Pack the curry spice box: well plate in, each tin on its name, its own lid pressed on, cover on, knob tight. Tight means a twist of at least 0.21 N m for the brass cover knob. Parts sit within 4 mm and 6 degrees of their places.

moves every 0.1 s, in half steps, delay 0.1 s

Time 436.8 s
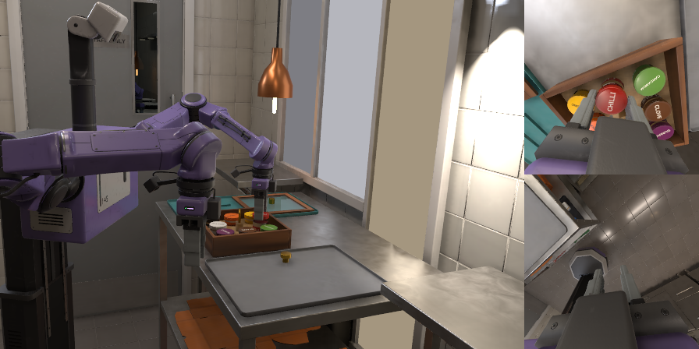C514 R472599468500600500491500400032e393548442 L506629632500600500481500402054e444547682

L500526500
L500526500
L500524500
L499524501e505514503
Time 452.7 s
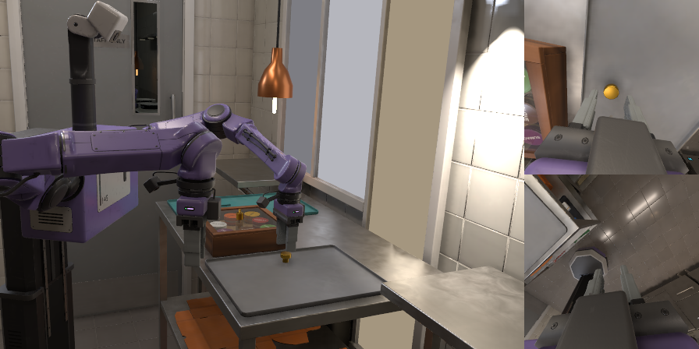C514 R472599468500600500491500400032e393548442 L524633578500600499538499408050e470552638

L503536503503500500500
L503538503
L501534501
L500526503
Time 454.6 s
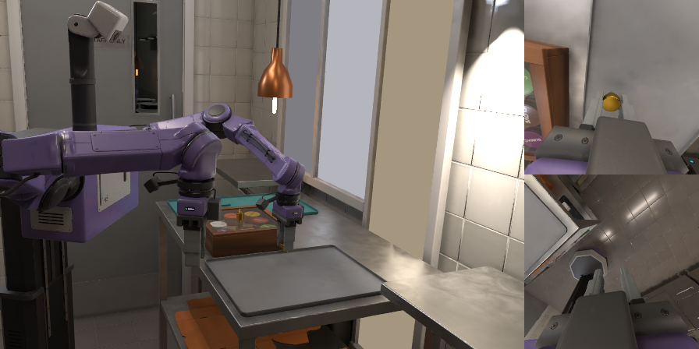C514 R473599468500600500491500400032e393548442 L523632580500600500539500408030e469551640

L438420581499490501500
L429438592500490503500
L423454600501490501500e435468608
L421466604501490501500e429484610
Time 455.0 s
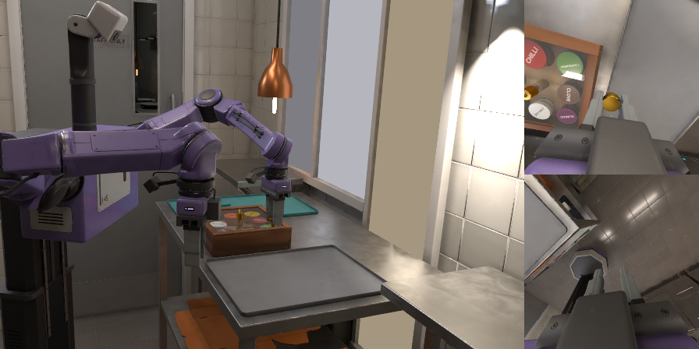C514 R473599468500600500491500400032e393548442 L514617592501600499544499410030e461540655

L421474607501490501500e422496611
L420478606500490503500e417508608
L422480601501490501500e417518600
L428482590501492501500e421528589
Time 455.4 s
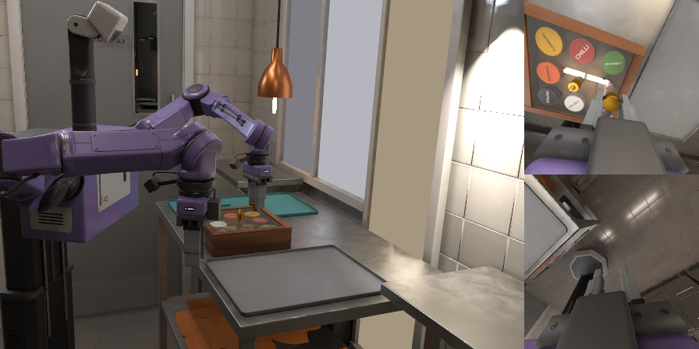C514 R473599468500600500491500400032e393548442 L499612612501600499550499414030e444540678

L445492570501494501500
L462500547
L480508526
L492510512
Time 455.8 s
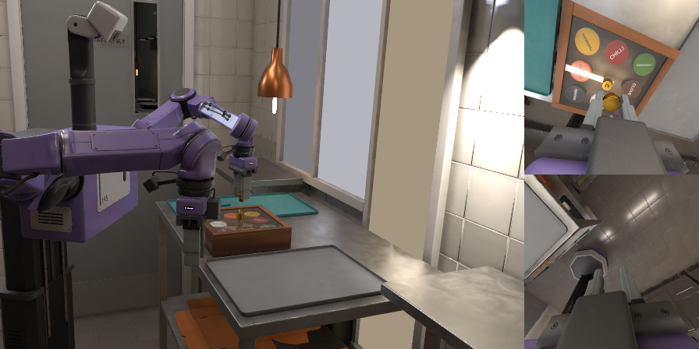C514 R472599468500600500491500400032e393548442 L490610623501600499553499415030e436544687

hold
L500506500
hold
L500502500
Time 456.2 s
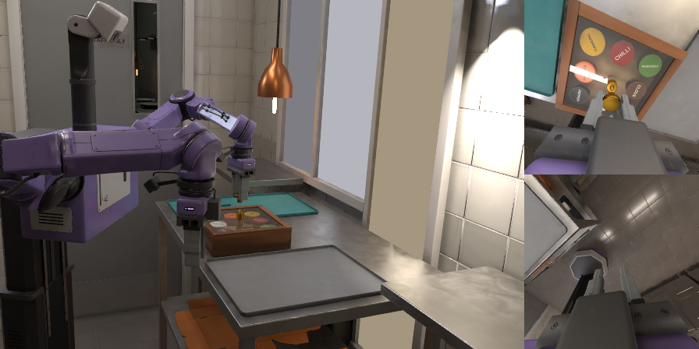C514 R473599468500600500491500400032e393548442 L489611625500600500553500415030e435545688

hold
hold
L500506500
L501514501
L500522500
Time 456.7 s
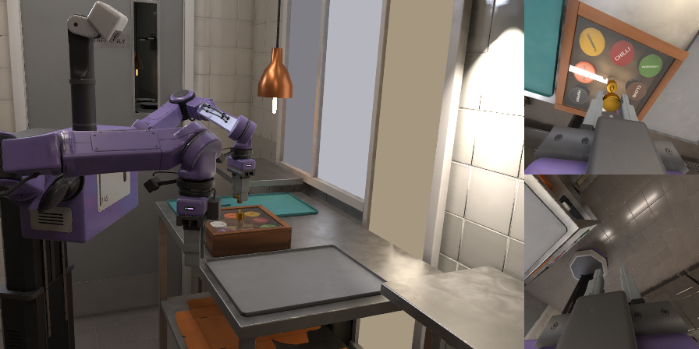C514 R472599468500600500491500400032e393548442 L489613625500600500553500415030e435545688

L501526501
L500526500
L500522500
L500518500
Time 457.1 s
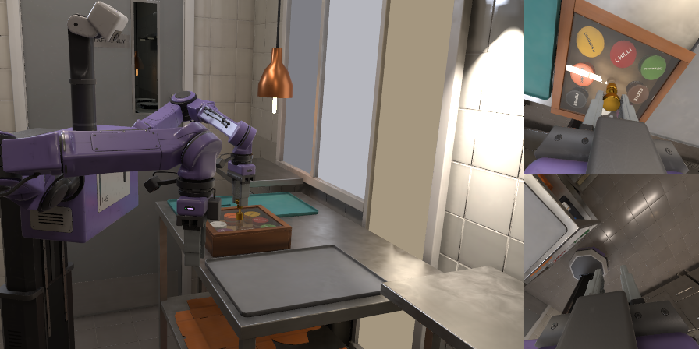C514 R473599468500600500491500400032e393548442 L489617625500600500553500415030e436546688

L500514500
L500510500
hold
hold
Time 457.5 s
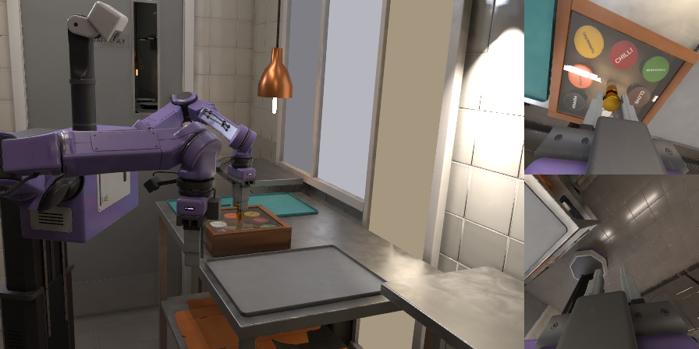C514 R472599468500600500491500400032e393548442 L489619625500600500553500415030e436546688

L500502500500508500500
L499502499500544500500
L499502499500588500500
L500502500500620500500
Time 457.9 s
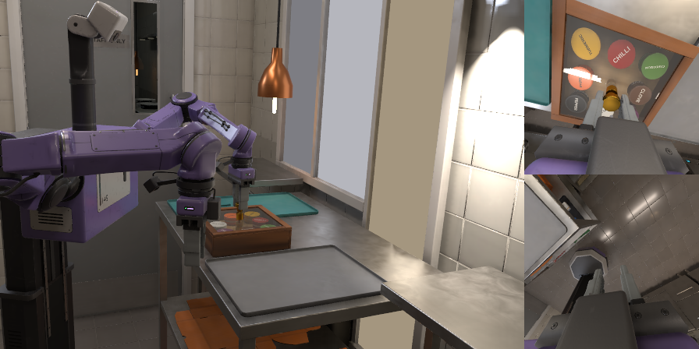C514 R472599468500600500491500400032e393548442 L489619625501600500542500409030e436547688

L500502500500632500500
L499502501500636500500
L499502501500636500500
L499502501500638500500
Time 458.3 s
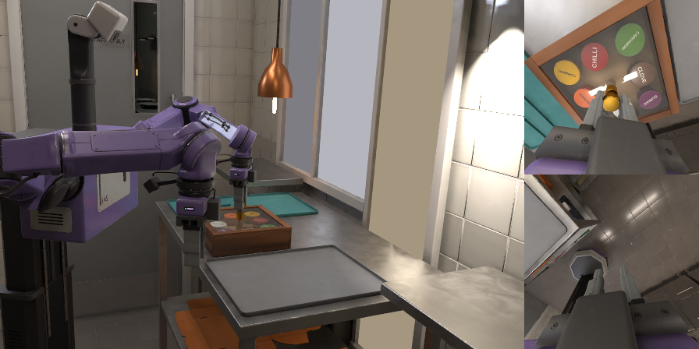C514 R473599468500600500491500400032e393548442 L489619625500600500457500410030e437551690

L499502501500636500500
L499502501501636499500
L500502503501636499500
L500502503501636499500
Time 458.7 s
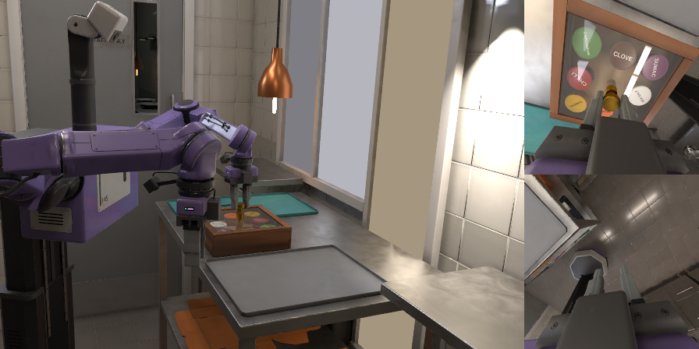C514 R472599468500600500491500400032e393548442 L489619624500600500409500460030e437553690

L500502503501636499500
L501502501501636499500
L501502501501636499500
L501500501500636500500
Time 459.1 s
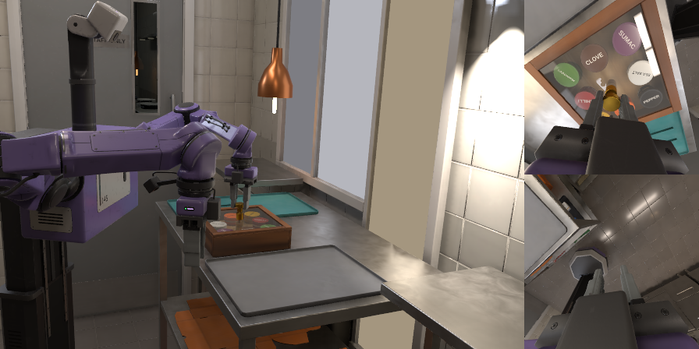C514 R472599468500600500491500400032e393548442 L489619624500600500408500539030e438556691

L501502501499636499500
L501502501499634499500
L501502501499634499500
L501502501499636499500
